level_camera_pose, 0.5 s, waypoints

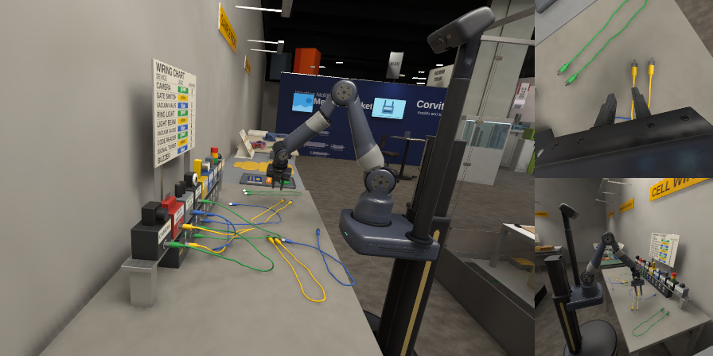R 83 372 1249, 3 87 49, 98 8 -20, 30. Base. Camera 474, 2 26 97, 100 -9 0
R521593562503587549598508480030 B500500500

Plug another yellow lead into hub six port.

R530603573526587543586500449030
